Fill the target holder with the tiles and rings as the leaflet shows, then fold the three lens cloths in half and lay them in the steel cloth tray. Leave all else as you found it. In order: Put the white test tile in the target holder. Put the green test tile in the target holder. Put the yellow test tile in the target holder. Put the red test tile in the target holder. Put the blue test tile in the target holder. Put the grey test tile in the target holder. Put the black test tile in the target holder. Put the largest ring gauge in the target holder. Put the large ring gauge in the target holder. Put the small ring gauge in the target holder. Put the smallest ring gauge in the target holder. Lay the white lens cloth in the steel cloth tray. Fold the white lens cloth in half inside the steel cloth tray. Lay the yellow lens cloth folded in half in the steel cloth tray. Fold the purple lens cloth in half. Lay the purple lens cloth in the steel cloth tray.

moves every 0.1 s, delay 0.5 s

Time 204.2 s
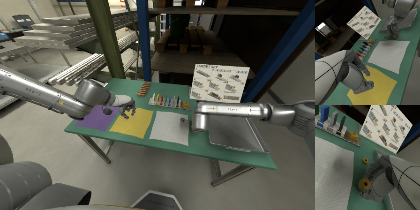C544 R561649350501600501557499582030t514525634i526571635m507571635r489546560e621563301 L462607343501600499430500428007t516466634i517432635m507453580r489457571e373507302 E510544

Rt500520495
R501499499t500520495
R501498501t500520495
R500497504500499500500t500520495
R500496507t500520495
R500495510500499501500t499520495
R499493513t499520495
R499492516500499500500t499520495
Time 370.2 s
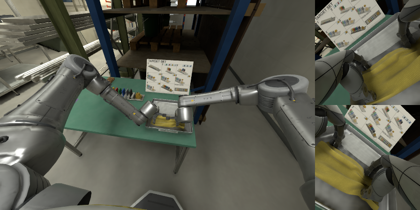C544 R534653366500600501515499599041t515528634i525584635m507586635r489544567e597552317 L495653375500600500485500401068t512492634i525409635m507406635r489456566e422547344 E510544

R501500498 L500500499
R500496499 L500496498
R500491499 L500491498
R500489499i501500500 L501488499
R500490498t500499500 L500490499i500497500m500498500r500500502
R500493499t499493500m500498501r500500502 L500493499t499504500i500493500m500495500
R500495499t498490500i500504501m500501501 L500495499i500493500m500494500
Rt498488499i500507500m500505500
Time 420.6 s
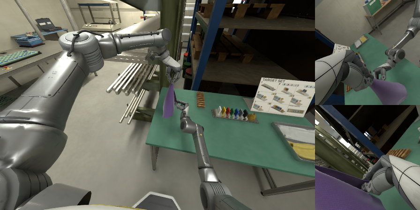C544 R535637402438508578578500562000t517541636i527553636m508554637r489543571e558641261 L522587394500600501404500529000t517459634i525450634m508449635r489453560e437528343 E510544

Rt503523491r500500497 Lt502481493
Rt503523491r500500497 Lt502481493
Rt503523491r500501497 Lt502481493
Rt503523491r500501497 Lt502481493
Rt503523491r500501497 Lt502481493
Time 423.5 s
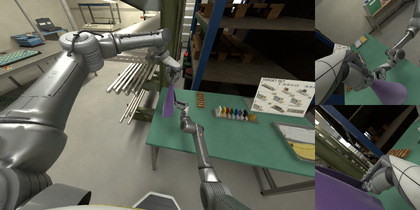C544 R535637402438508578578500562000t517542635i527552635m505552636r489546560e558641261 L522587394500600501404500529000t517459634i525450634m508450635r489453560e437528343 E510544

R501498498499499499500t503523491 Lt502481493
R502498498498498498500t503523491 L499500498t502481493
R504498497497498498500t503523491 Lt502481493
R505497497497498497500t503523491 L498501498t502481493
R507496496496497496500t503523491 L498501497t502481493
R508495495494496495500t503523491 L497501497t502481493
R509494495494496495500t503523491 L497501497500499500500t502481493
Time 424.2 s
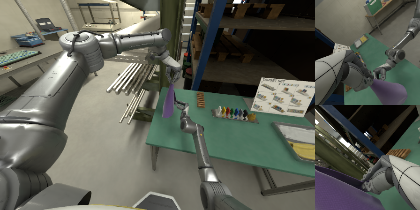C544 R535637402438509578578500562000t517542635i527552635m505552636r489546560e558641261 L522587394500600500404500528000t517459634i525450634m508450635r489453560e437529343 E510544

R510494495494496494500t503523491 L497502497t502481493
R510494495493496494500t503523491 L496502497t502481493
R509493494493496494500t503523491 L496502497t502481493
R508493495494495493500t503523491 L497502497t502481493
R508493495494495493500t503523491 L497502497t502481492
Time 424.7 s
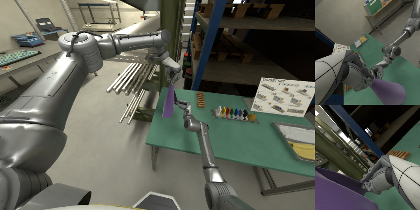C544 R538636400435521573574500567000t517542635i527552635m505552636r489546560e565641261 L521589394500600500404500528000t517459634i525450634m508450635r489453560e435529343 E510544

R508492495494496494500t503523491e524491509 L497502497t502481492
R508493495494496493500t503523491e527489510 L497502497500499500500t502481493
R508492495494495493500t503522491 L496502497t502481493
R508492495494495493500t503522491 L496502497t502481493
R507492495494495493500t503522491 L496502497t502481493
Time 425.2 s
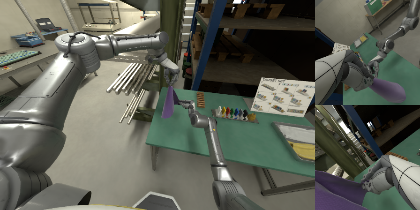C544 R543634397433537564569500572000t517543635i527553635m504552636r489546560e575639263 L519590393500600499404500527000t517459634i525450634m508449635r489453560e433530343 E510544

R506491495494496493500t502522491 L497502496t502481493
R506491495494496493500t502522491 L497502496t502481493
R506491495495495493500t502522491 L496502497t502481493
R505490495495495493500t502522491 L496502497500499500500t502481493
R505491495495496492500t502522491 L496502497t502481493
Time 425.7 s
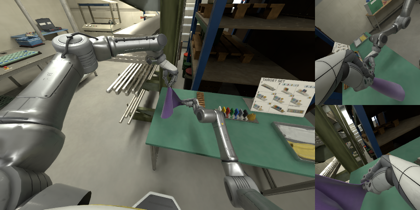C544 R547632395434552554563500578000t517543635i527553635m504552636r489546560e586634267 L517592392500600499404500526000t517459634i525450634m508450635r489453560e430530343 E510544

R504490495495496492500t502522492 L496501497t502481493
R504490495495495493500t502522492 L496501497t502481493
R504490495495495492500t502522492 L497502497t502481493
R504490494495495492500t502522491e508487513 L497502497t502481493
R503489495495496492500t502522491 L496502497t502481492
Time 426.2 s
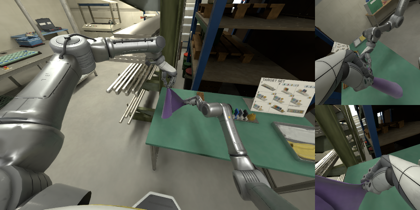C544 R551628392438565543557500582000t517543635i527553635m504552636r489546560e595628272 L516594391500600499403500526000t517459634i525450634m508450635r489453560e428530343 E510544

R502490495495496492500t502522491 L496502497500499500500t502481492
R502489495495496492500t502522491 L496502497t502481493
R503489495496495492500t502522491 L496502497t502481493e501500500
R502489495496495492500t502522491 L496502497t502481493
R501489495496496492500t502522491 L497502497t502481493
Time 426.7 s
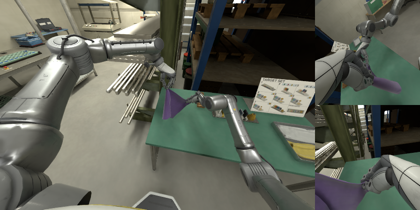C544 R554624389445577532550500587000t517543635i527553635m504552636r489546560e600621277 L514595390500600499403500526000t517459634i525450634m508449635r489453560e426531342 E510544

R501488495496496492500t502522491 L497502497t502481493
R501488495496495492500t502522491 L496502497t502481493
R500489495496495492500t502522491 L496502497t502481493
R499488495496496492500t502522491 L496502497500499500500t502481493
R499488495497496491500t502522491e500486513 L496502497t502481493
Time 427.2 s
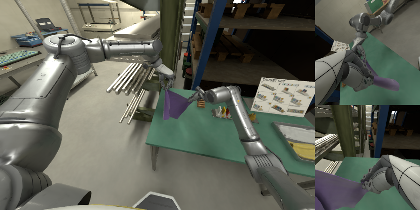C544 R555619387455587522543500590000t517544635i527553635m504552636r489546560e605614283 L512597390500600499403500525000t517459634i525450634m508450635r489453560e424530342 E510544

R499488495497496491500t502522491e499487512 L496502497t502481493
R498488495497496492500t502521491 L496502497t502481493
R498488494497495491500t502521491 L496502497t502481492
R498488495497495491500t502521491e506476513 L496502497t502481492
R498488495497496492500t502521492e509472513 L497502497t502481493
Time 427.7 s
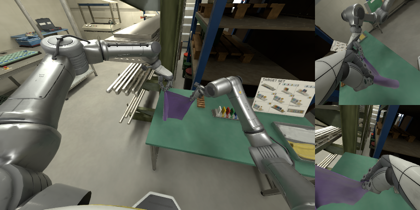C544 R556614384467594512536500593000t517544635i527553635m504552636r489546560e608605289 L510598389500600499403500524000t517459634i525450634m508450635r489453560e422531342 E510544

R498489495497496492500t502521492e507474512 L497502497500499500500t502481493
R497489495498496492500t502521492e504477511 L497502497t502481493
R497490495498497493500t502522492e502480510 L497501497t502481493
R497491496498497494500t502522492e501482509 L497501498t502481493
R497492497498497495500t502521491e501483508 L497500498t502481493
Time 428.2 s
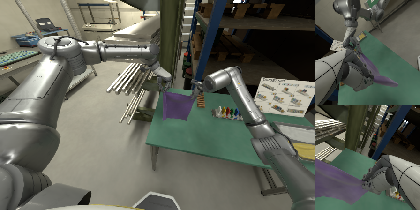C544 R556608382482598506528500596000t517544635i527553635m504552636r489546560e611595295 L509600388500600499403500524000t517459634i525450634m508450635r489453560e421531341 E510544

R498493497499498496500t502521491e502484506 L497500498t502481493
R499495497499498497500t502521491e502487505 Lt502481492
R499495497499499498500t502521492e501490504 L499500498t502481492
R499497498500499498500t502521492 Lt502481492
Rt502521492 Lt502481493
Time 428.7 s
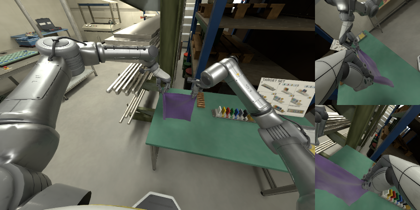C544 R555604380495600501522500598000t517544635i527553636m504552636r489546560e613584299 L508601387500600499403500523000t517459634i525450634m508449635r489453560e419531341 E510544

R500499498t502521491 Lt502481493
Rt502521491 Lt502481493
Rt502521491 Lt502481493
Rt502521492 Lt502481493
Rt502521492 Lt502481493
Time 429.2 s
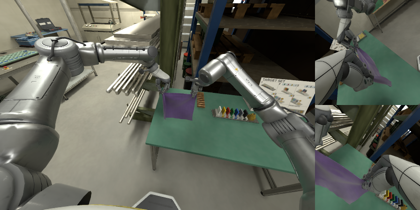C544 R555602379500600500519500598000t517544635i527553635m504552636r489546560e614580301 L507602387500600499403500523000t517459634i525450634m508449635r489453560e419532341 E510544

Rt502521492 Lt502481492
Rt502521491 Lt502481492
Rt502521491 Lt502481492
Rt502521491 Lt502481493
Rt502521492 Lt502481493
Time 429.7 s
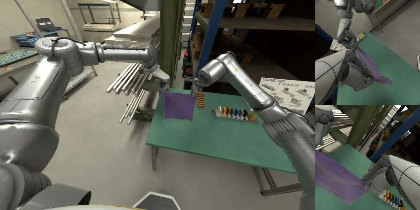C544 R555602379500600500519500598000t517544635i527553635m504552636r489546560e614580301 L507602387500600499403500523000t517458634i525450634m508449635r489453560e419532341 E510544

Rt502521492 Lt502481493
Rt502521492 Lt502481493
Rt502521492 Lt502481493
Rt502521491 Lt502481493
Rt502521491 Lt502481492
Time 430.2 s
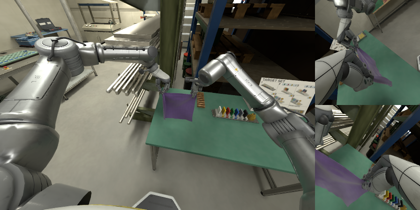C544 R555602379500600500519500598000t517544635i527553635m504552636r489546560e614580301 L507602387500600499403500523000t517459634i525450634m508449635r489453560e419532341 E510544

Rt502521491 Lt502481492
Rt502521492 Lt502481492
Rt502521492 Lt502481493
Rt502521492 Lt502481493
Rt502521492 Lt502481493
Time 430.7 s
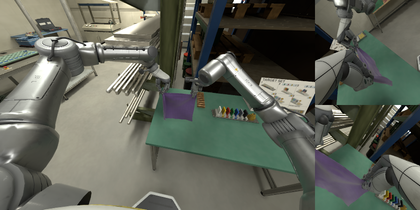C544 R555602379500600500519500598000t517544635i527553635m504552636r489546560e614580301 L507602387500600499403500523000t517458634i525450634m508449635r489453560e419532341 E510544

Rt502521491 Lt502481493
Rt502521491 Lt502481493
Rt502521491 Lt502481493
Rt502521492 Lt502481492
Rt502521492 Lt502481492
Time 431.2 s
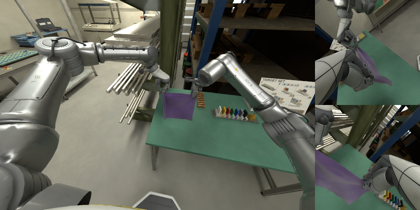C544 R555602379500600500519500598000t517544635i527553635m504552636r489546560e614580301 L507602387500600499403500523000t517459634i525450634m508449635r489453560e419532341 E510544

Rt502521492 Lt502481493
Rt502521492 Lt502481493
Rt502521491 Lt502481493
Rt502521491 Lt502481493
Rt502521491 Lt502481492
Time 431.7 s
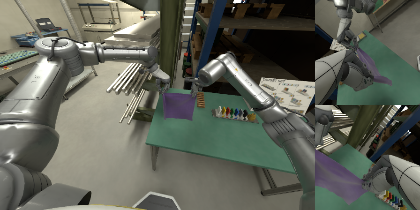C544 R555602379500600500519500598000t517544635i527553635m504552636r489546560e614580301 L507602387500600499403500523000t517458634i525450634m508449635r489453560e419532341 E510544

Rt502521492 Lt502481492
Rt502521492 Lt502481492
Rt502521492 Lt502481493
Rt502521492 Lt502481493
Rt502521491 Lt502481493
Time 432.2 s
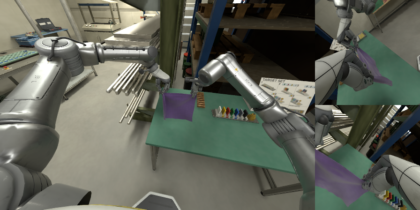C544 R555602379500600500519500598000t517544635i527553635m504552636r489546560e614580301 L507602387500600499403500523000t517458634i525450634m508449635r489453560e419532341 E510544

Rt502521491 Lt502481493
Rt502521491 Lt502481492
Rt502521492 Lt502481492
Rt502521492 Lt502481492
Rt502521492 Lt502481493
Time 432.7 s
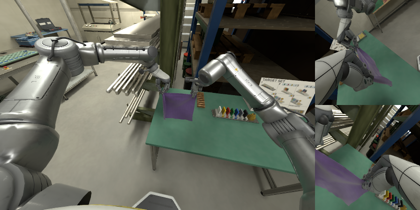C544 R555602379500600500519500598000t517544635i527553635m504552636r489546560e614580301 L507602387500600499403500523000t517458634i525450634m508449635r489453560e419532341 E510544

Rt502521492 Lt502481493
Rt502521491 Lt502481493
Rt502521491 Lt502481493
Rt502521491 Lt502481492
Rt502521492 Lt502481492
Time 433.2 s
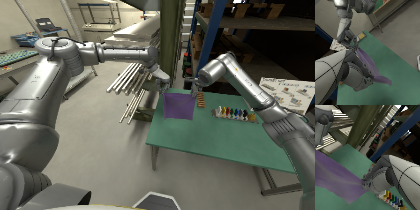C544 R555602379500600500519500598000t517544635i527553635m504552636r489546560e614580301 L507602387500600499403500523000t517458634i525450634m508449635r489453560e419532341 E510544

Rt502521492 Lt502481492
Rt502521492 Lt502481493
Rt502521492 Lt502481493
Rt502521491 Lt502481493
Rt502521491 Lt502481493
